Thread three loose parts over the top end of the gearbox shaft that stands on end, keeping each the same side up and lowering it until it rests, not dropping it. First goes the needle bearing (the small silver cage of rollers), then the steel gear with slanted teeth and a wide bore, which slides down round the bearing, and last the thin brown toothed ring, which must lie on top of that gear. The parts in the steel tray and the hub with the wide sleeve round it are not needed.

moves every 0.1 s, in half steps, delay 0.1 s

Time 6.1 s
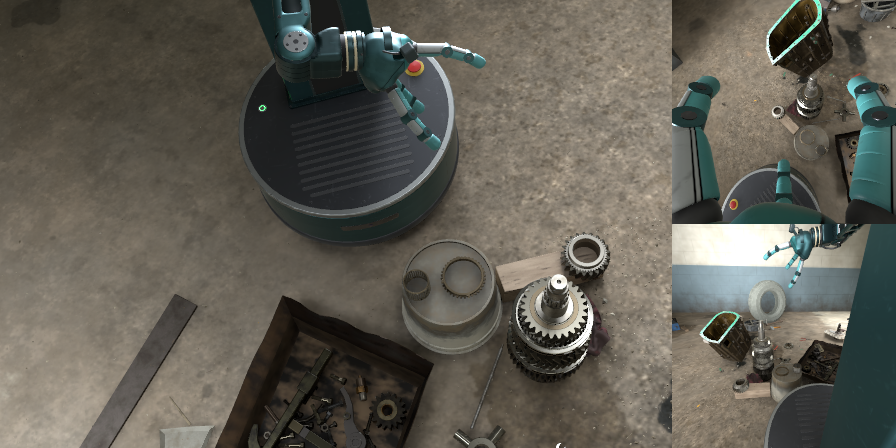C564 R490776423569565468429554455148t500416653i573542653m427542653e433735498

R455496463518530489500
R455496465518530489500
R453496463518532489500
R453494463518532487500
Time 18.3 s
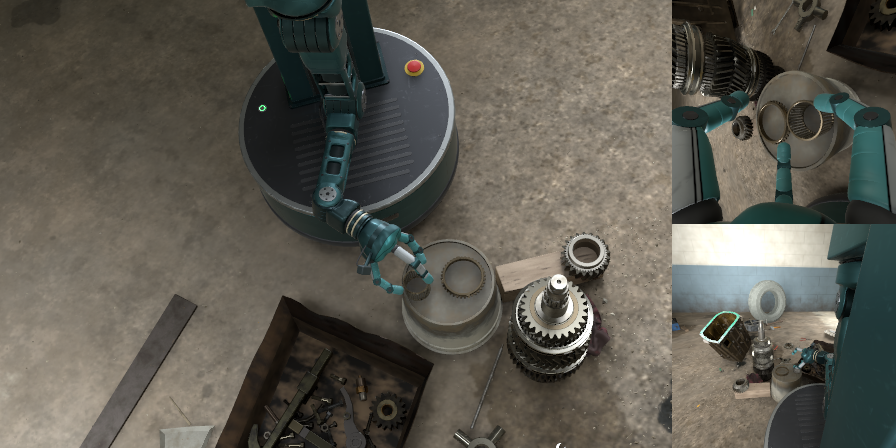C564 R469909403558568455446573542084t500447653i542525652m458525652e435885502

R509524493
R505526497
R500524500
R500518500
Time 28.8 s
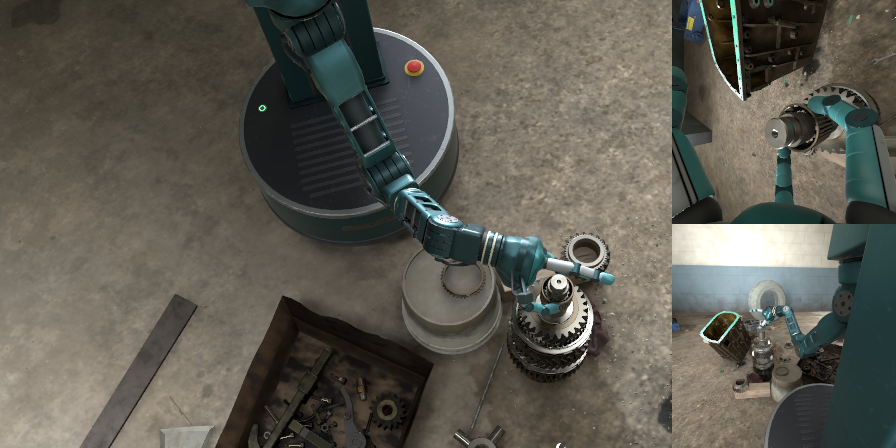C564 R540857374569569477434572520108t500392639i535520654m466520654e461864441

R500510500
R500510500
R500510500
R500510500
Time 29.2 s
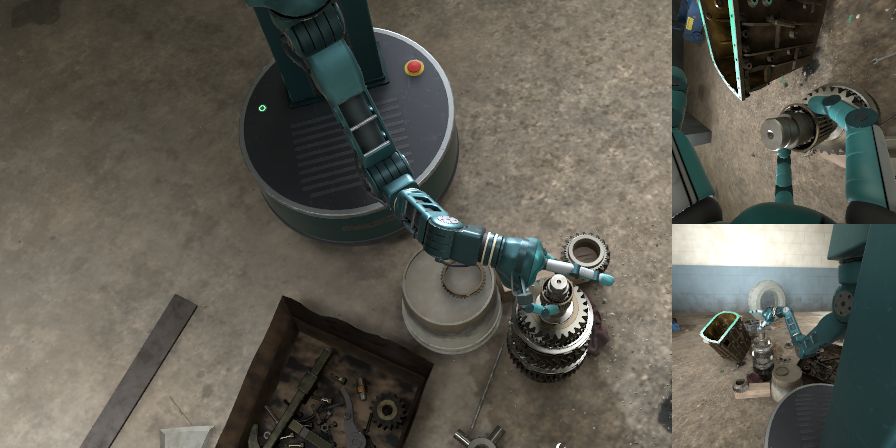C564 R540859374569569477434572520108t500392639i535520654m466520654e461865441

R500512500
R498512500
R498510500
R500510500
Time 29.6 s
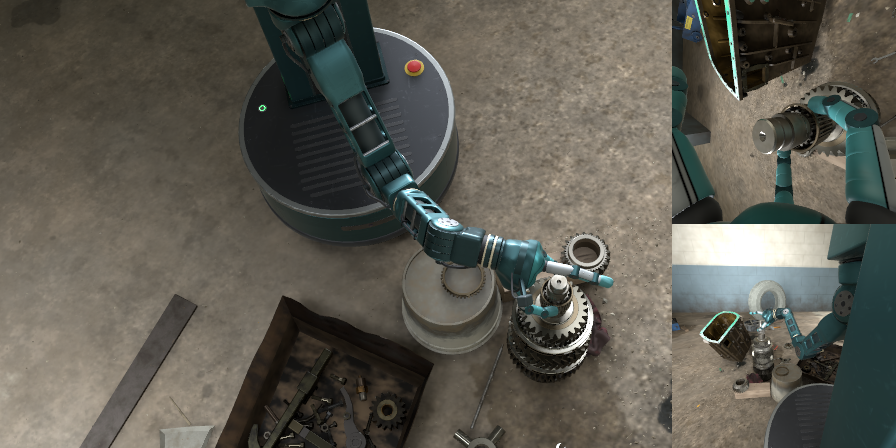C564 R539861374569569477434572520108t500392639i535520654m466520654e460865442

R500510498
R500512500
R500510500
R500510500
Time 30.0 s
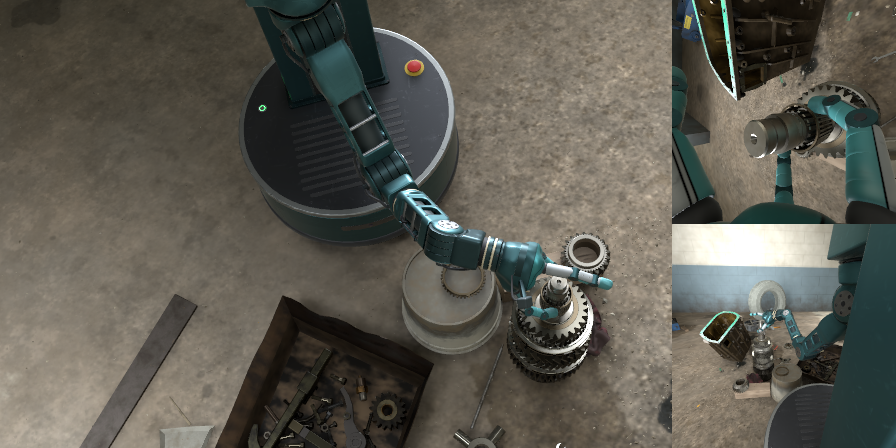C564 R539863374569569477434572520108t500392639i535520654m466520654e460866443

R500510500
R500512500
R500510500
R500510500
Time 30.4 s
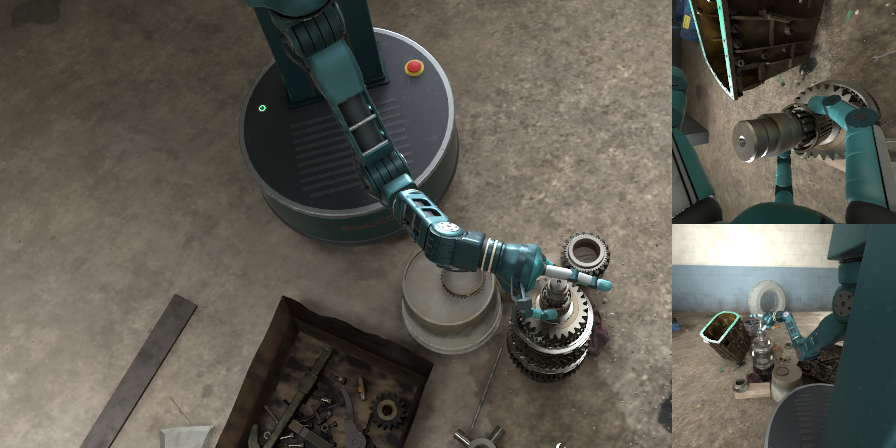C564 R539866374569569477434572520108t500392639i535520654m466520654e459867444

R500510500
R500510500
R500510500
R500508500
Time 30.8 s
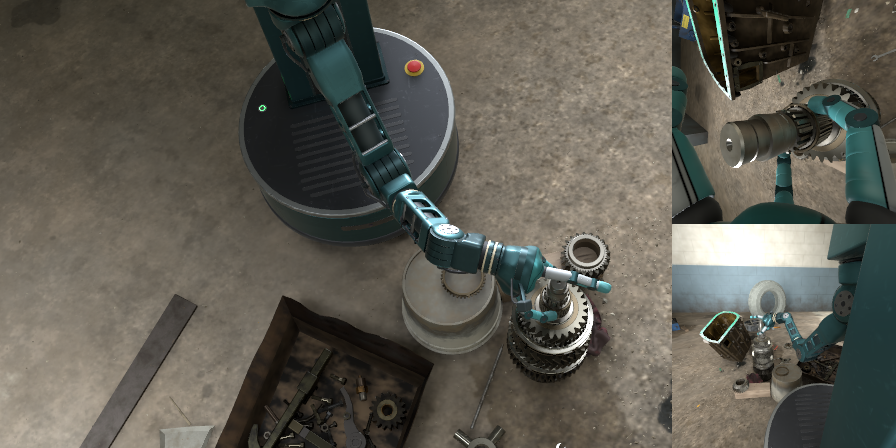C564 R540868374569569476434572520108t500392639i535520654m466520654e459867444

R500506500
R500504500
R500506500
R500506500
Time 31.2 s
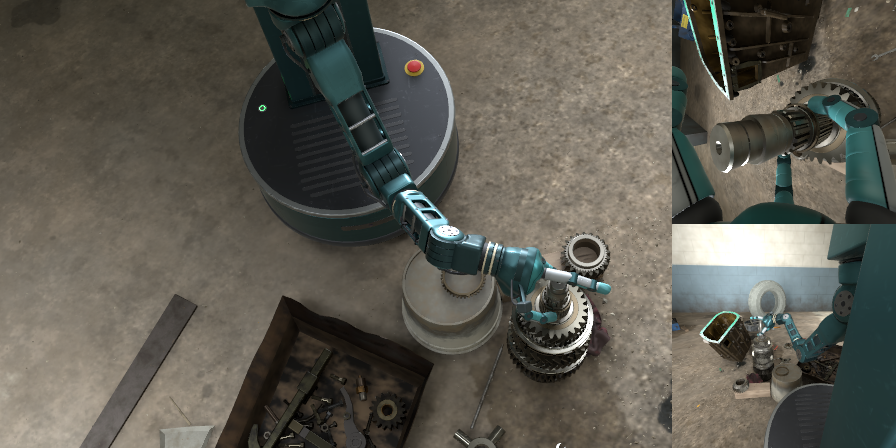C564 R540870374569569476434572520108t500392639i535520654m466520654e459868445

R498506500
R500508500
R500510500
R500500500
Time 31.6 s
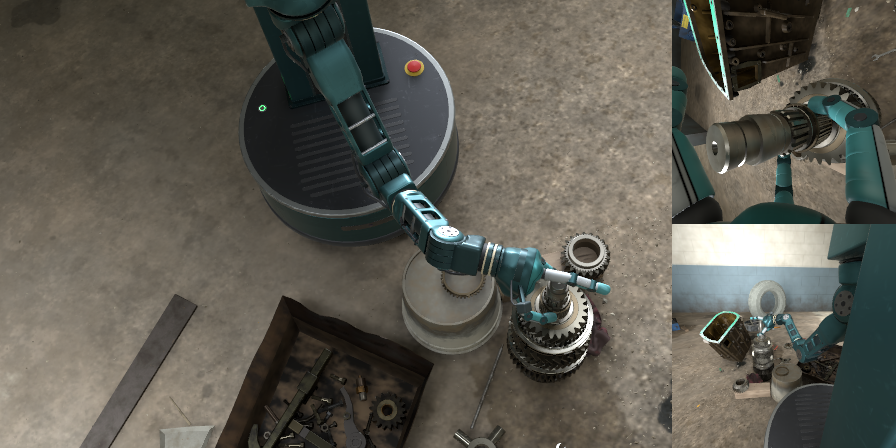C564 R540870374569569476434573520108t500392639i535520654m466520653e459868445

hold
hold
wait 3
Rt500493495i502501500m497502500
Ri521512500m479512500
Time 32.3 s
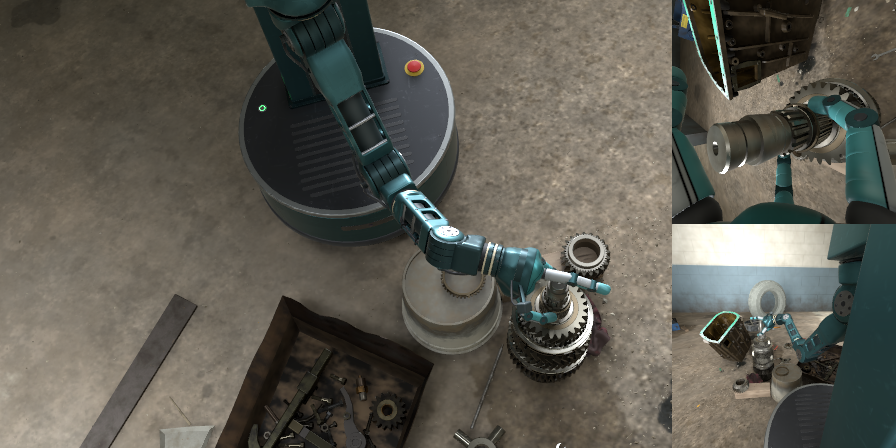C564 R540870374569569477434572520110t500391638i535520654m466520653e459868445

Rt500493495i522512500m479512500
Rt500495497i522513499m478512499
Ri507504498m492505498
Ri498499498m501500499
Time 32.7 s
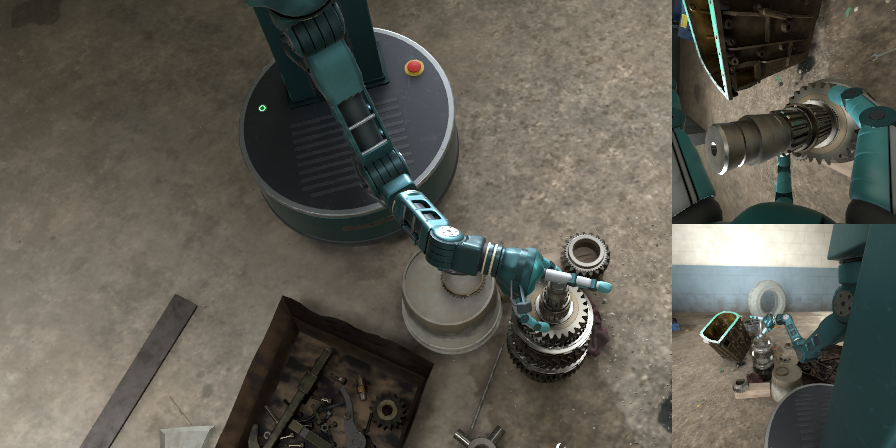C564 R539870374568569476434572520148t500383632i557533654m444532654e459868445

Rt500501500i494497499m505497499
Rt500502502
Rt500504502
Rt500504502
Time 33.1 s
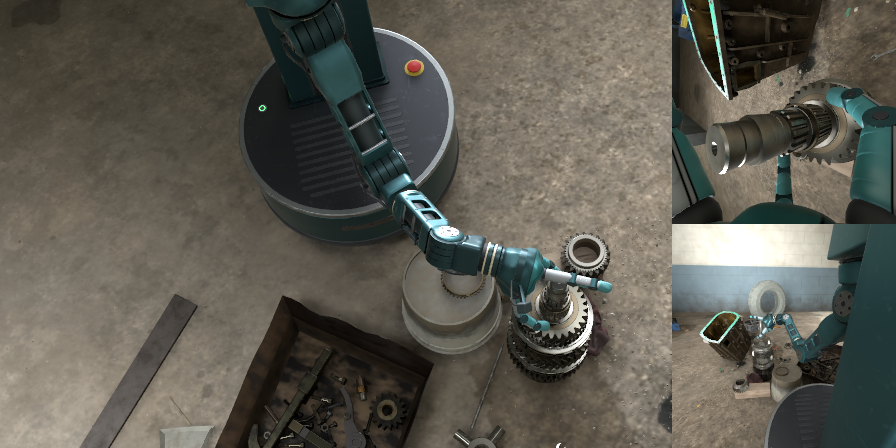C564 R539870374568569476434572520142t500384633i553530653m448530652e459868445

hold
hold
R485484504t500534518i503501500m497502500
R470464510t500539518
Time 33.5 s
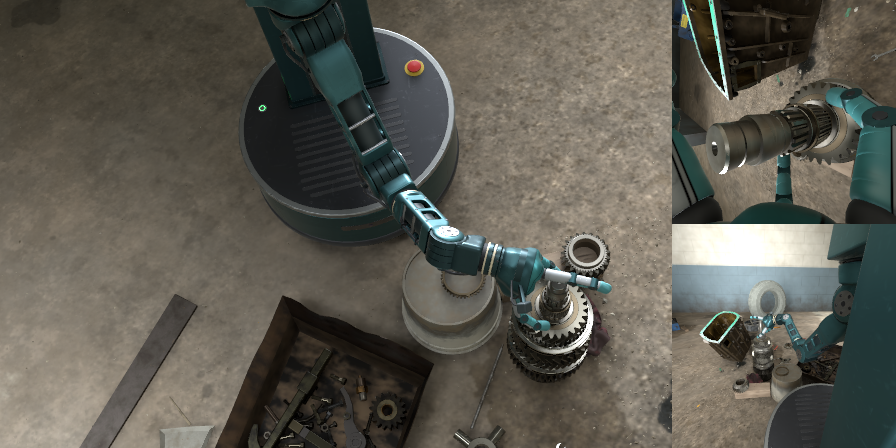C564 R539870374569569477434572520138t500388635i552530653m448530652e459868445

R455446518t500534513
R448438527498502502500t500517503
R454442550489504506500t500511500
R468458576480506511500t500506500i499500500m501499500
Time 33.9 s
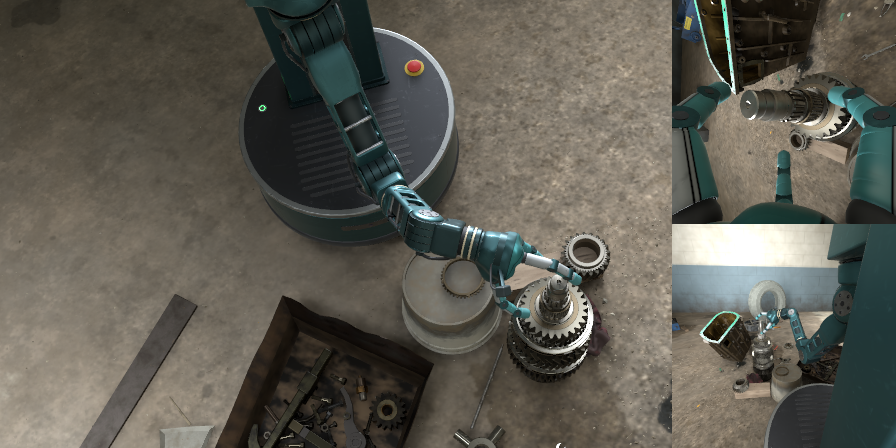C564 R529858379568569474434572519115t500429652i555532653m445532652e456869445

R492490592475508517500t500507501i487493500m513492500
R514522595475506519500t500501500i501500500m500500501
R529550587479498521500t500505500i496498500m504498500
R535568576485492522500t500501500i506504500m493504500
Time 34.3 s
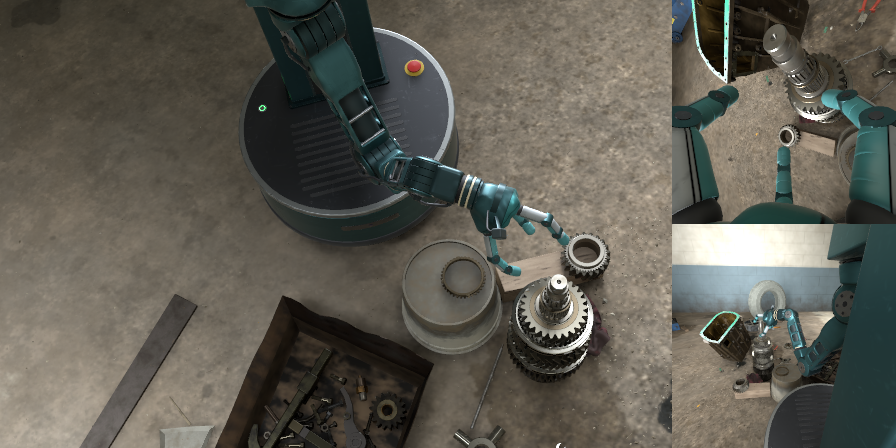C564 R529858398558571459426566510103t500435653i550529653m450529653e456876458

R539580564493486523500
R540586557496484524500
R539588548499482522500
R540592546501480522500
